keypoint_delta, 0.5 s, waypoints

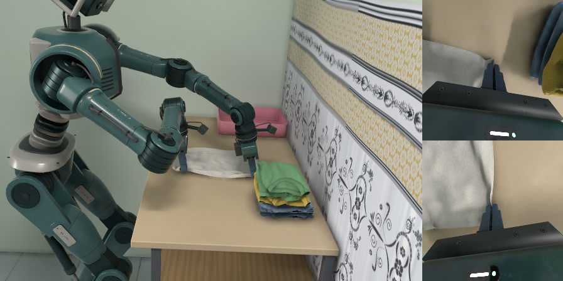R -51 625 1337, 19 98 4, 1 4 -100, 2. L 177 627 1324, 26 97 2, 1 2 -100, 2. Base. Camera 646, 2 37 93, 100 -6 0

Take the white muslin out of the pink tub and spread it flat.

R498329542494500501500499510 L497328596496501494487504502 B500500500
